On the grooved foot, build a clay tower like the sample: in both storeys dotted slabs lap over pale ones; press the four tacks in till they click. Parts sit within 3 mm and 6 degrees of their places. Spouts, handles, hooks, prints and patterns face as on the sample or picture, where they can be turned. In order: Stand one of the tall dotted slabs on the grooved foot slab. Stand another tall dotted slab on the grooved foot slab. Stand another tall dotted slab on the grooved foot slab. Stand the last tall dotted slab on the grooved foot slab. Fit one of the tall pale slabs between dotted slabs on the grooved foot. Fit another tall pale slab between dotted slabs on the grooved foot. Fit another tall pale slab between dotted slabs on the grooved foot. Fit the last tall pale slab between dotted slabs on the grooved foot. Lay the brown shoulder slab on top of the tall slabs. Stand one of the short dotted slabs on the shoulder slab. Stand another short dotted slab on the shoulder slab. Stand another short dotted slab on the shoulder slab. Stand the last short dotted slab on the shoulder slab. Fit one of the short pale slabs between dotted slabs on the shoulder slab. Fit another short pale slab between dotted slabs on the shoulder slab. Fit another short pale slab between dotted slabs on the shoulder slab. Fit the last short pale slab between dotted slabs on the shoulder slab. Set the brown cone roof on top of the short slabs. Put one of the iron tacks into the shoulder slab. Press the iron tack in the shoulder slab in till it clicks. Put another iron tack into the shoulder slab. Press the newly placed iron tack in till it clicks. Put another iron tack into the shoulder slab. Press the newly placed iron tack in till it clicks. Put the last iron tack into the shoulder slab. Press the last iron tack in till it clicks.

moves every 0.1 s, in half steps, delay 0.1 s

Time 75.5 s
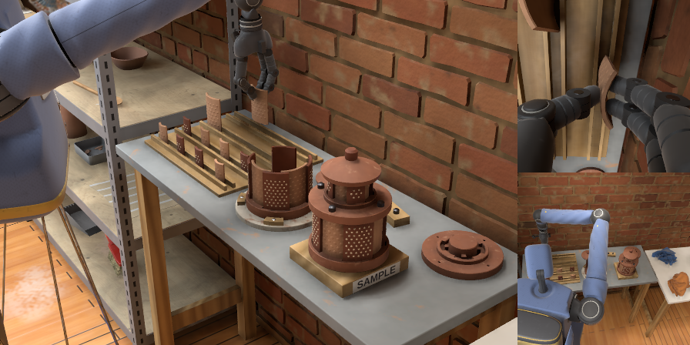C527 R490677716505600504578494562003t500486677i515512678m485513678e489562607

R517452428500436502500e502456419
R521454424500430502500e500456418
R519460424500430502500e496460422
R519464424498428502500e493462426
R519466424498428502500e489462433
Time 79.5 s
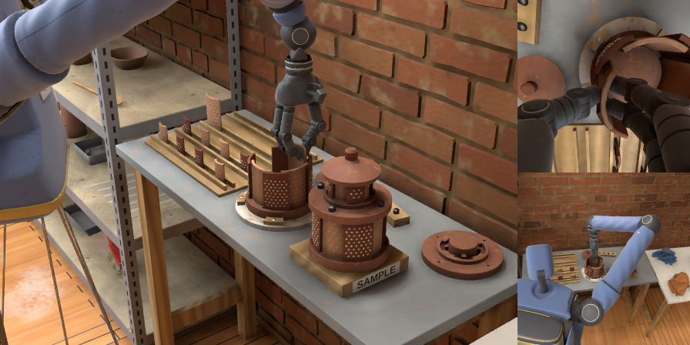C527 R515679621501600493414497448003t500486677i515512678m485513678e482544534

R498504502500498500500
R496502502
R494500505500496500500
R495498507500492500500
R498500504502494502500i500491497e502502498
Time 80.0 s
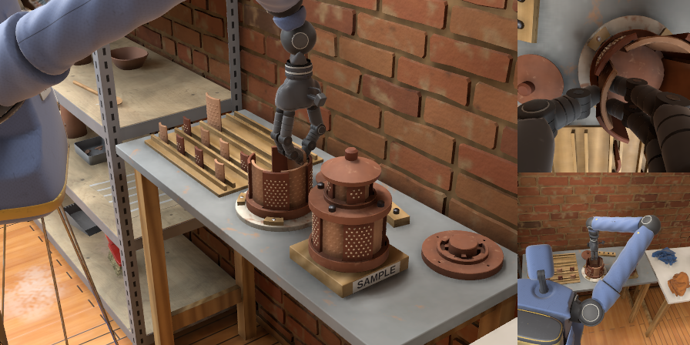C527 R515681621500600493415497447003t500486677i515512678m485513678e483545534

R502502500505498506500e503510490
R504506498505500508500e510526481
R504510498505500508500e514536477
R502506500e512530483
Re505514493
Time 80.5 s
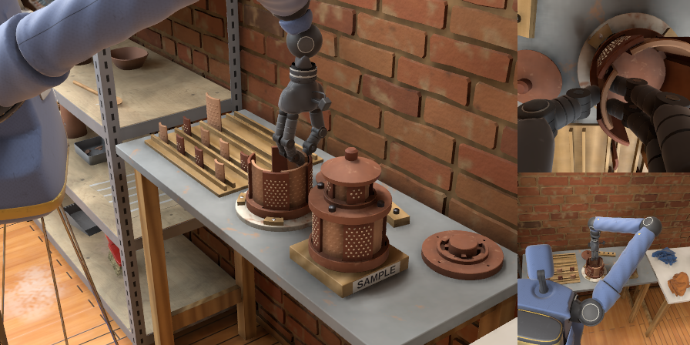C527 R516683621496600496417495445003t500486677i515513678m485513678e484548531

hold
hold
R498498500t500509496i500493497m500493497
Rt500503499i500498499m500498499
Rt500499500i500501500m500501500
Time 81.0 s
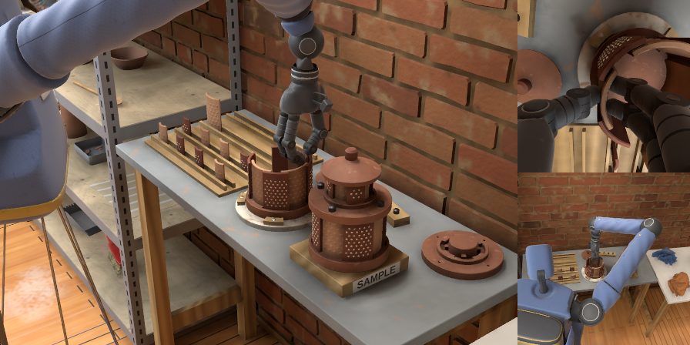C527 R516683621496600497417494444004t500486677i515513678m485513678e484549531

Rt500498500i500502500m500502500
Rt500497500i500503500m500503500
Rt500496500i500504500m500504500
Rt500494500i500506500m500506500
Rm500504500
hold
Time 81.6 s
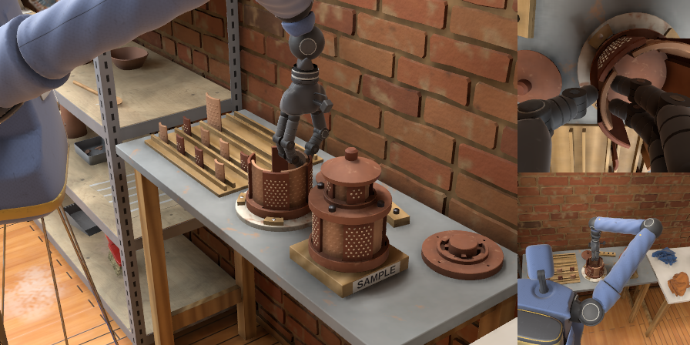C527 R516683621495600497417494444014t500481677i515518678m485518678e484549531

hold
hold
hold
R498464502
R496434504500496500500
R486428519500484500500
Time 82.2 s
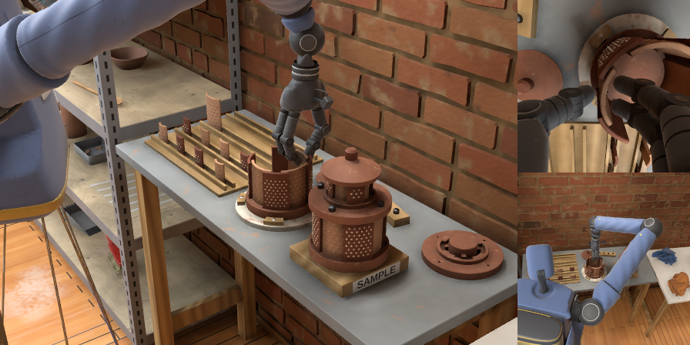C527 R516678621495600497417495444020t500478677i515521678m485520678e484548530

R475446537500470500500e487464533
R466462560498452500500e492462557
R457474575498438500500e495466571
R452482581500430500500e496470577
R450486581500428500500e494472577
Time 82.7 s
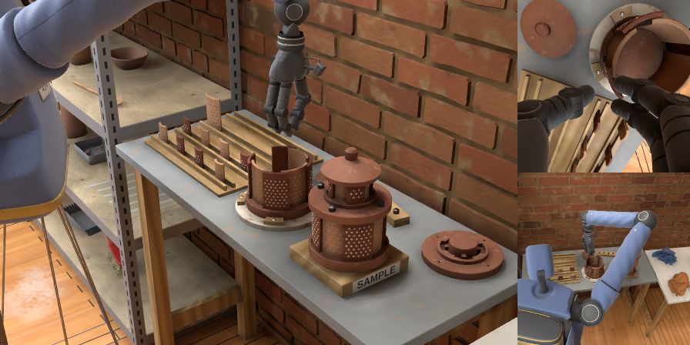C527 R508667635497600495446494416020t500478677i515521678m485520678e480537540

R450490581500428500500e494476579
R450492583500428500500e492480579
R450492583500428502500e490480577
R450496583502428502500e486482578
R450498583502428500500
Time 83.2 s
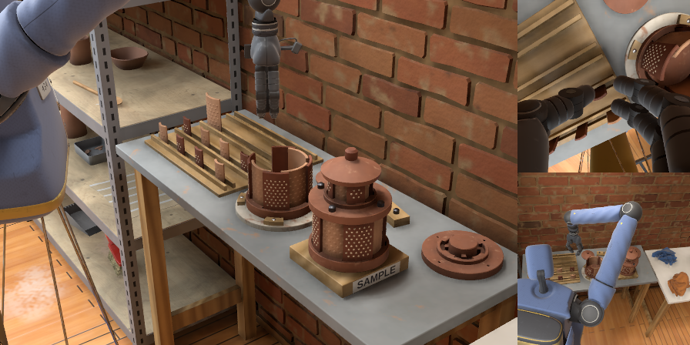C527 R496665657501600493510493401020t500478677i515521678m485520678e477530563

R450500581502430500500
R450498581502430500500
R450500583500428500500
R450502583500428500500e476488579
R450504583500428502500e473490577
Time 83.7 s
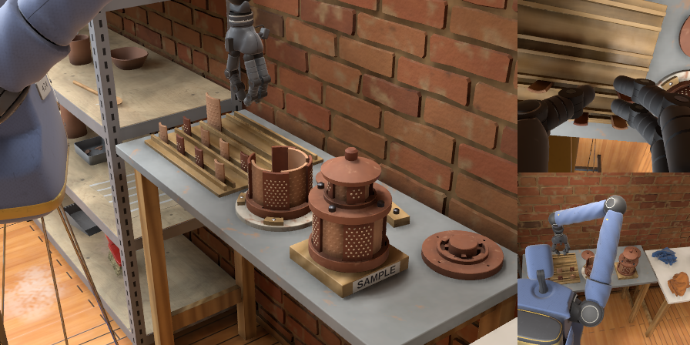C527 R484666679505600495569493428020t500478677i515521678m485520678e472525584

R450506583502428502500e473492573
R452506581502428500500
R450508581502428500500
R450510581502428500500
R450512583502426500500
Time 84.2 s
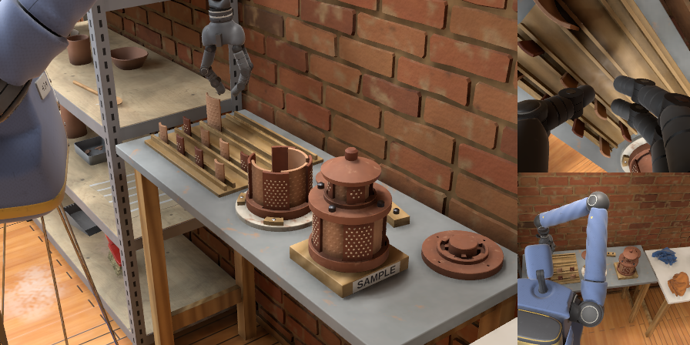C527 R470668703506600499600494494020t500478677i515521678m485520678e461522610

R452514581502428500500
R454518579502432502500
R457520573500438502500e466510568
R467524555502452500500
R475526537502466500500
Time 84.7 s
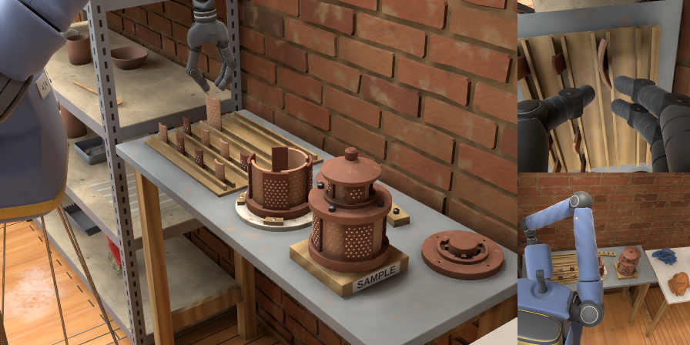C527 R460673722505600502588495547020t500478677i515521678m485520678e454523625

R488516517502484500500
hold
hold
hold
hold
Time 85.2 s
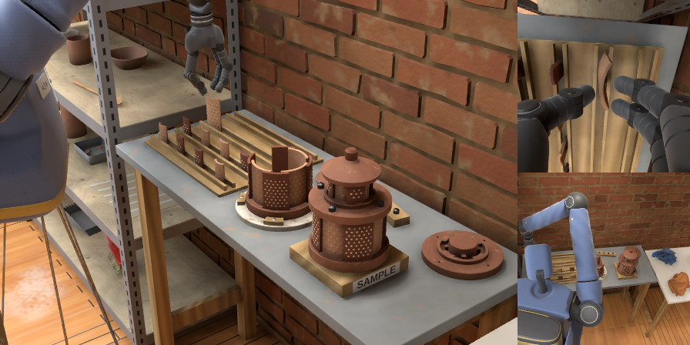C527 R458676726505600503583494556020t500478677i515521678m485520678e451525631

hold
hold
R498498498
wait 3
R500510500
R500524502
R500534502
R498536500
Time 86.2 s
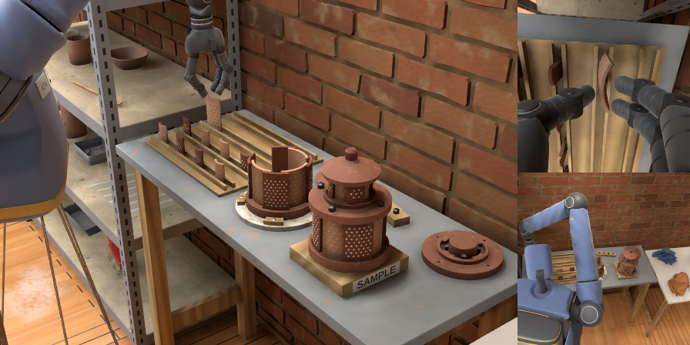C527 R458679726505600503583494556020t500478677i515521678m485520678e452526631

R498532498e519528508
R498524498e524530504
R498512498
hold
hold
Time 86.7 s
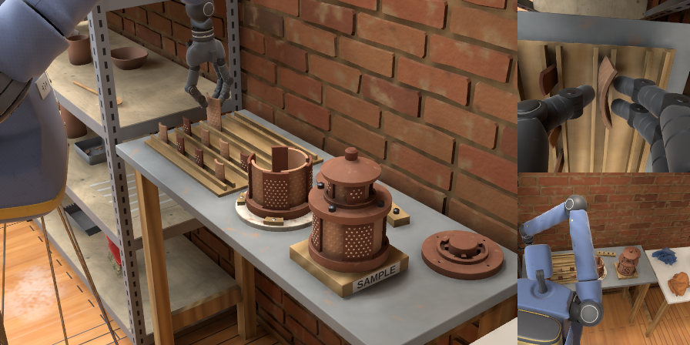C527 R458687726505600503583494556020t500478677i515521678m485520678e456532634

hold
Rt500506500i500494500m500495500
hold
Rt500506500i500494500m500495500
Rt500506500i500494500m500495500
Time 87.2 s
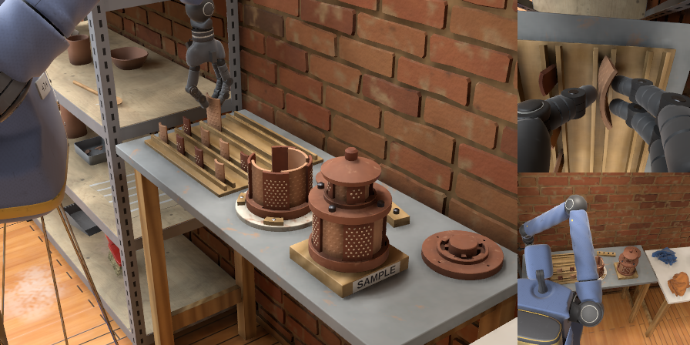C527 R458687726505600503583494556011t500483677i515516679m485516678e456532634

Rt500506500i500494500m500495500
Rt500501500i500497500m500495500
Rt500505498i500496498m500497499
Rt500509495i500493496m500494497
Rt500514494i500490496m500492496
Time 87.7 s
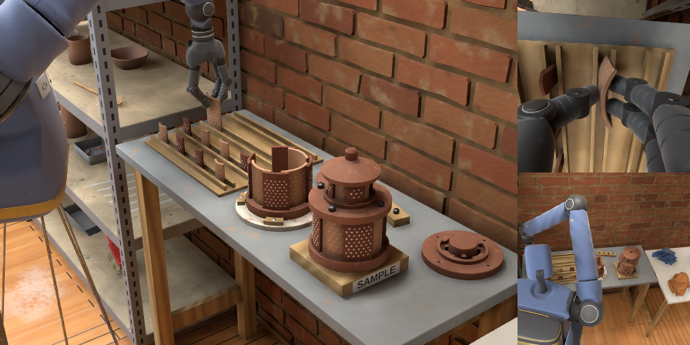C527 R458687726505600503583494556005t500485677i515513679m485513679e456532634

Rt500513494i500491496
Ri500490496m500491496
hold
hold
R500466498
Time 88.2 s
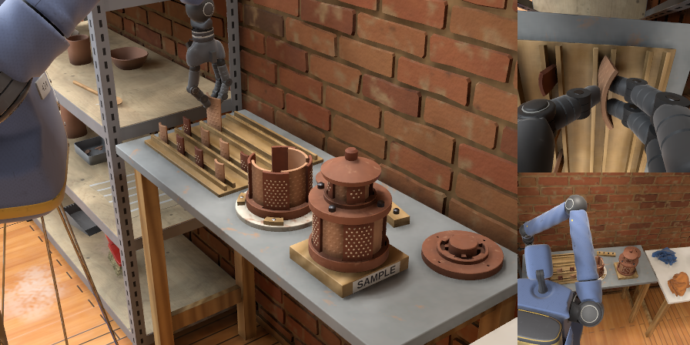C527 R458687726505600503583494556003t500487677i515512678m485513678e456532634

R501434492500504500500
R511420465500516500500
R520428436500528502500
R532438418502536502500
R535448410500540502500
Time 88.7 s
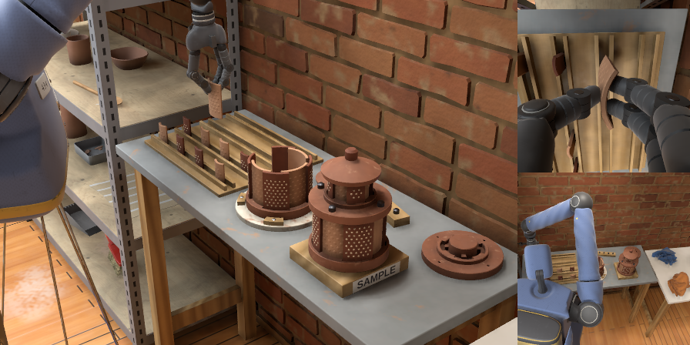C527 R460673719505600503588494547003t500487677i515512678m485513678e456524622

R533456406500542502500
R533458406500542502500
R533462406500542500500
R533464406500544500500e511482408
R533468406500544502500e509486407
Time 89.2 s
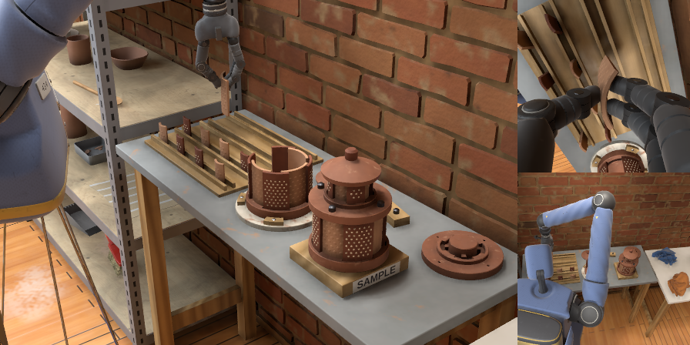C527 R470661694505600503599494510003t500487677i515512678m485513678e462517595

R535468408500544502500
R535472406498544500500
R535472404498544500500
R535476406500544500500
R535476406500544500500e497500404
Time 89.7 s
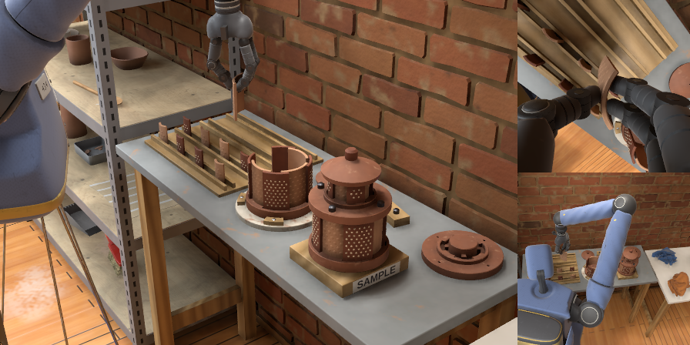C527 R479654668505600503595496470003t500487677i515512678m485513678e464514568

R535480404500544500500e491500408
R533482404500544500500e491502408
R535488404500544500500e493508410
R537492404500544498500
R533502410500544498500
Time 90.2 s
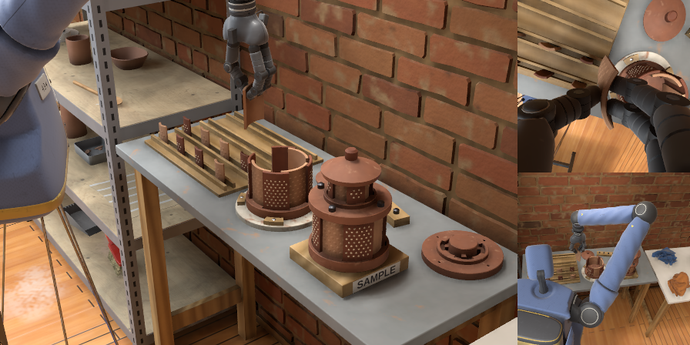C527 R489649641506600502575497434003t500487677i515512678m485513678e461515541

R530512419500540498500
R521524444500526500500
R509528471498514500500e520530476
R501518490e517522492
R498504500498502498500e510510497
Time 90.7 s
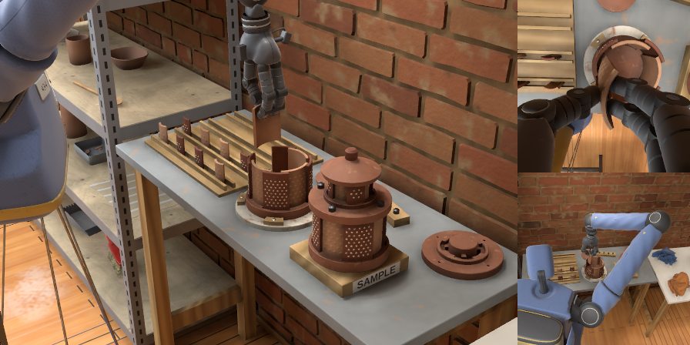C527 R496654622507600501552498415003t500487677i515512678m485513678e462522525

hold
hold
R496518502
R496540504500498498500
R497558506
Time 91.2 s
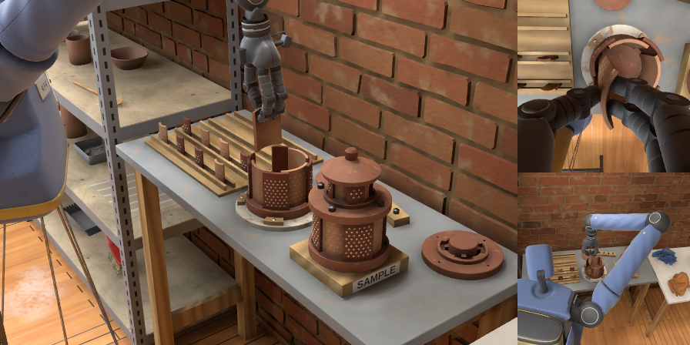C527 R495656622507600501552497414003t500487677i515512678m485513678e464523525

R497562506500500498500e532532517
R494560505e532534515
R492552505e539550504
R494542505e543562490
R494534505e534550495
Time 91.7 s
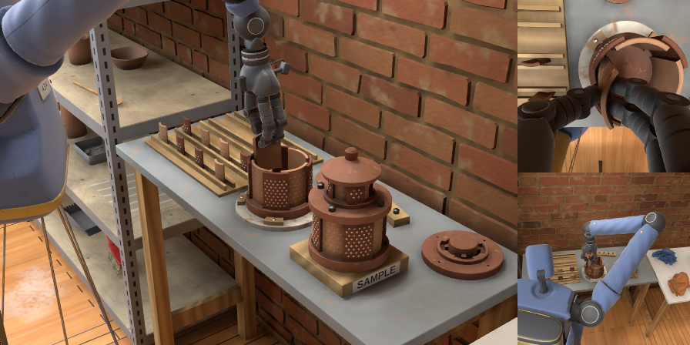C527 R495672623508600500552496415003t500487677i515512678m485513678e473532529

R496524504
R494516505
R496510502
R498508502
R498506500
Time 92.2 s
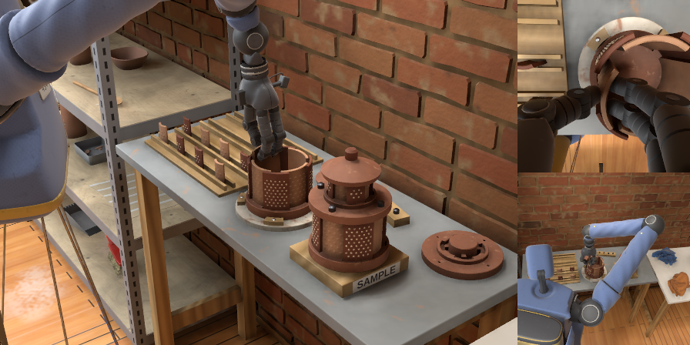C527 R495679624508600500552496415003t500487677i515512678m485513678e478539529

R496502500500498500500
R494500499500494500500
R494498499498492500500
R496500500496494502500
R499502506494498503500
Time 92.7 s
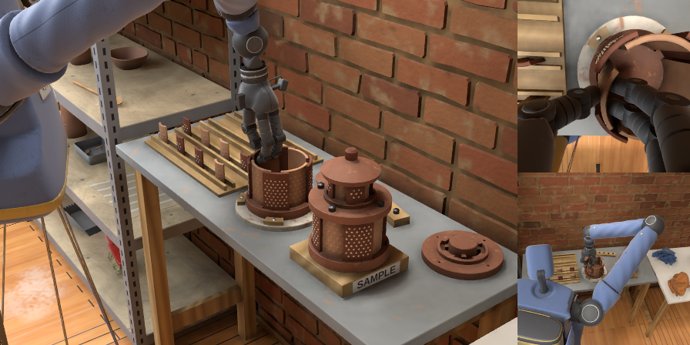C527 R494681623508600500556495417003t500487677i515512678m485513678e479540530

R501508508492500503500
R501510510492500505500
R499506506494500503500
hold
hold
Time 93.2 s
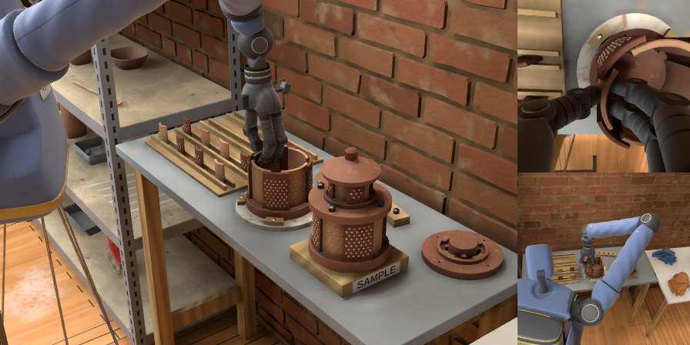C527 R495683625505600495556493417003t500487676i515512678m485513678e481540536

R498498500
Rt500509496i500492497m500493497
Rt500503499i500497499m500498499
Rt500499500i500501500m500501500
Rt500498500i500502500m500502500
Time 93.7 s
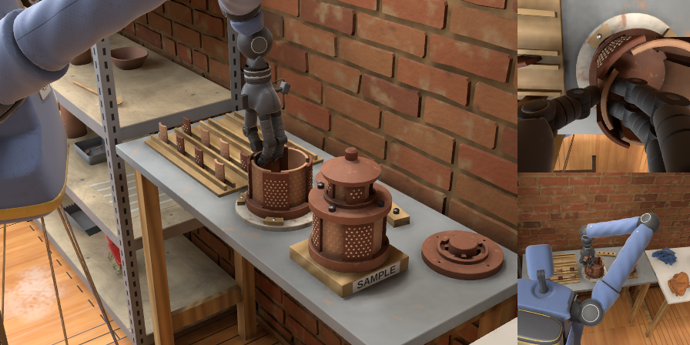C527 R495683624505600495556493417005t500486677i515513678m485514678e481540536

Rt500497500i500503500m500503500
Rt500496500i500504500m500504500
Rt500494500i500506500m500506500
Rm500504500
hold
hold
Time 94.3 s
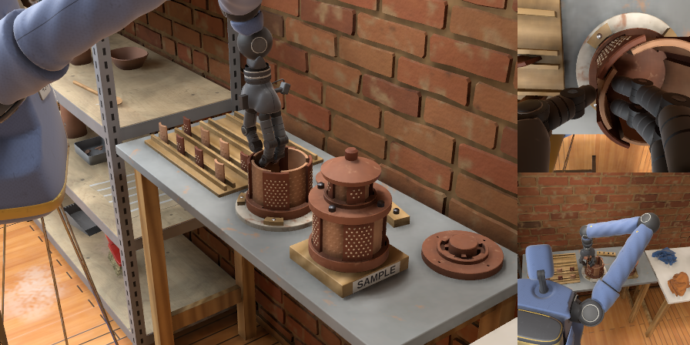C527 R495683624505600494556493417018t500479677i515519678m485520678e481540536

hold
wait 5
R498468502
R498440502500502500500e475468486
R498438500500512502500
R500456496502526502500
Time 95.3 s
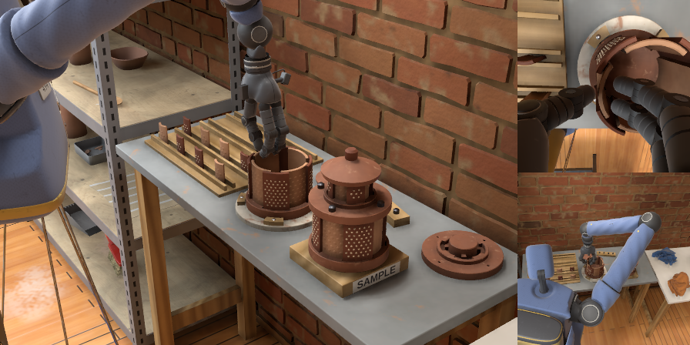C527 R495675624505600495555493417020t500478677i515520679m485520678e478537535

R512472483504542504500
R525482467504556504500
R532490459504562504500e496522440
R530494459504560502500e494522442
R523494466504550500500e495520448
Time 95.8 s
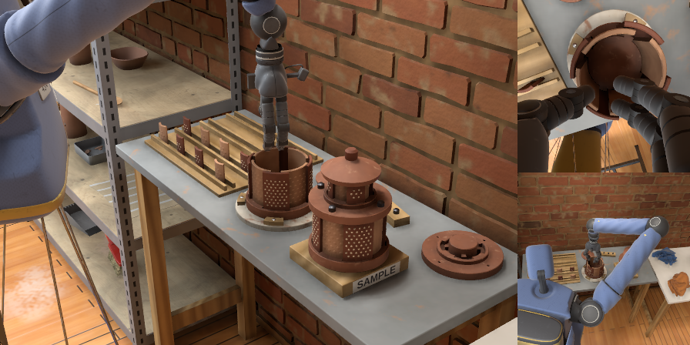C527 R500670617500600498513498401020t500478677i515520679m485520678e475538524

R518494474504538500500e496518460
R509496487502520500500
hold
hold
hold
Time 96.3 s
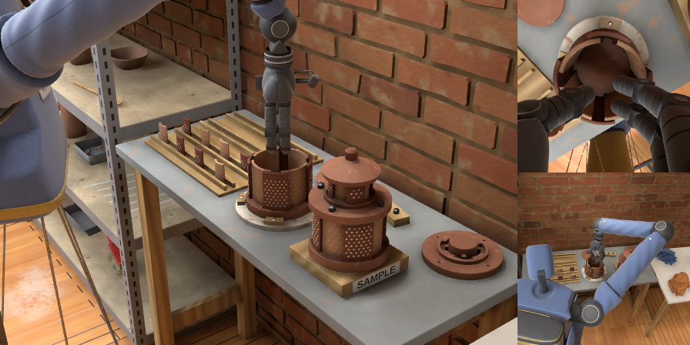C527 R503670612500600500490500401020t500478677i515520679m485520678e474541515

Rt500495501i500505501m500505501
Rt500470505i500530504m500530505
Rt500436499i500562499m500559500
Rt500421485i500583485m500580487
Rt500434475i500562482m500570477
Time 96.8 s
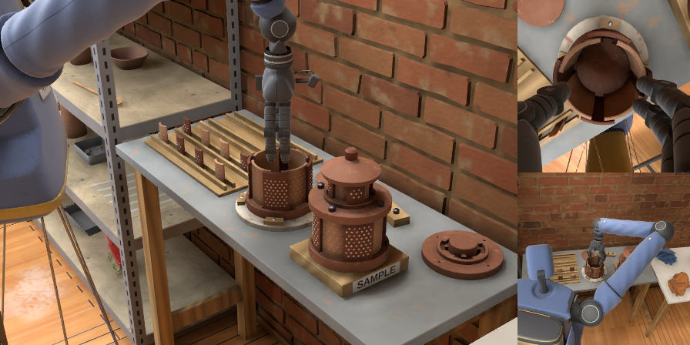C527 R503670612500600500490500401106t500433681i515563682m485562682e474540515

Rt500462479i500541480
hold
Rt500492495
Rt500496496
hold
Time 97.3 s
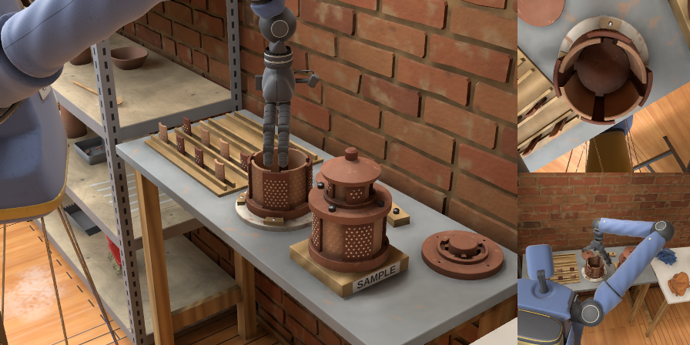C527 R503670612500600500490500401152t500381657i515618661m485618660e474540515

R500482500t500513511i500492505m500492505
R508448497t500513511i500487508m500487508
R519420488t500513511m500488508
R536410476t500507505i500491506m500491507e464466481
R553414469i500494504e466468485
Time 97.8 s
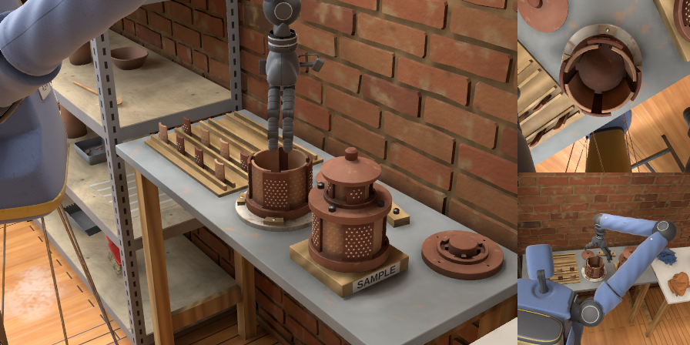C527 R507658610500600501490501401152t500394669i515607667m485606668e470537513

R569420461t500503502i500499501m500498501e475474488
R578430456t500501500i500497502m500497501e483482494
R584444452e488488499
R588456451
R591464449498502498500
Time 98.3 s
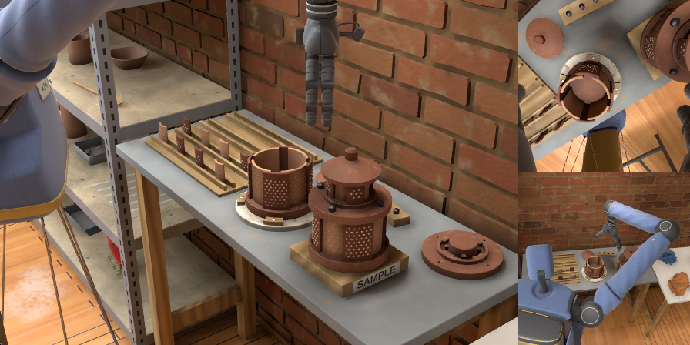C527 R529639596499600501490501401152t500398670i515601671m485602671e462530510

R593472447
R593484445
R595494444e520508524
R595506444e525514528
R593518447e533524527
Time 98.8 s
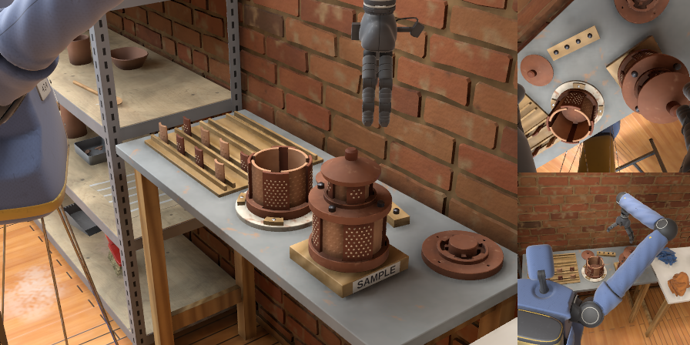C527 R552635582499600501489501401152t500397670i515601671m485601671e465530514

R591530447e539534528
R587542449e543540528
R584556452e547552526
R576566456e554574513
R569580461e555584509
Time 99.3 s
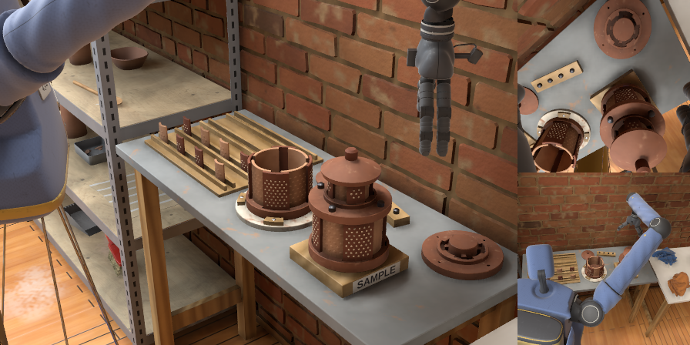C527 R576646568499600500489500401152t500397670i515601671m485601671e474538521

R559592464
R550598473e545582508
R538600480e542592498
R528606483e540592498
R521608488e533596491
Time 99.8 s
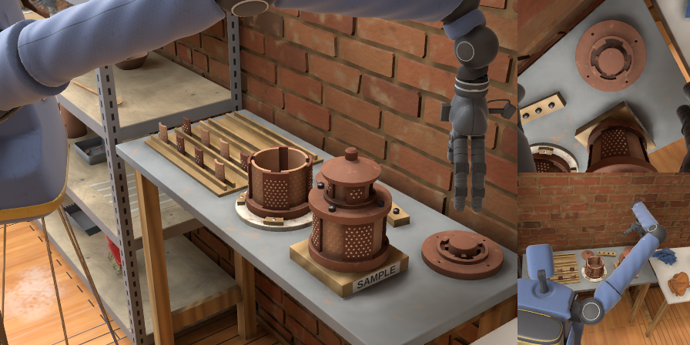C527 R591674559499600500489500401152t500397670i515601671m485601671e488563522

R513610493e531594493
R508600495
R502580500
R498550502e512550495
R496520502
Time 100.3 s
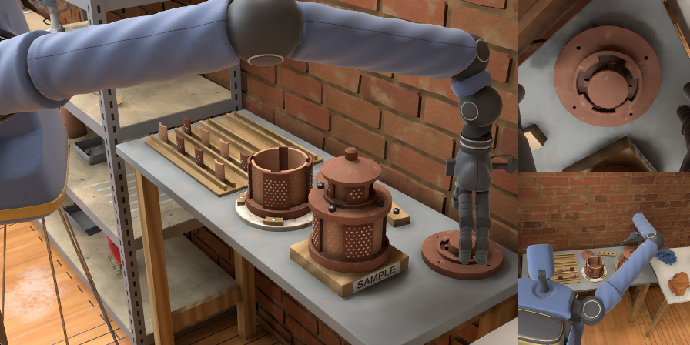C527 R593697557499600499489499401152t500397670i515601672m485601671e493578521

hold
R498496502
hold
R498506498
R497526492
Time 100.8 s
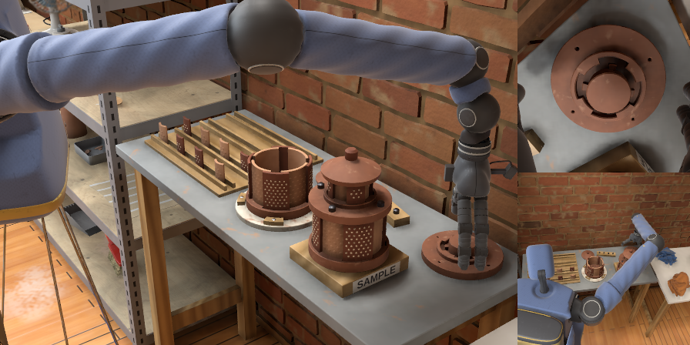C527 R593699557500600500489500401152t500397670i515601672m485601671e493581519

R497540490
R497536494
R496522500e506534497
R496506502e504526498
Re505516506
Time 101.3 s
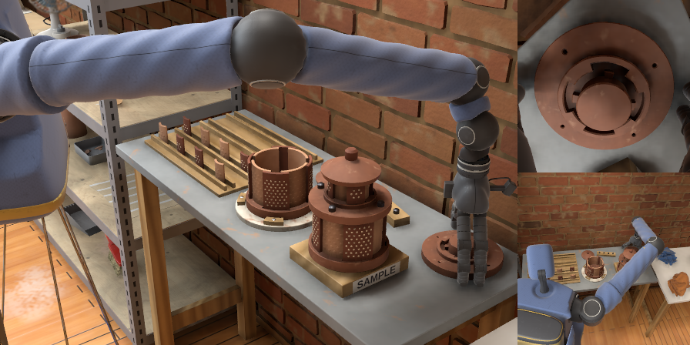C527 R593707556500600500489500401152t500397670i515601672m485601671e494586518

hold
hold
hold
Rt500501501i500498502m500498502
Rt500503502i500496503m500497503
Ri500495503m500496503
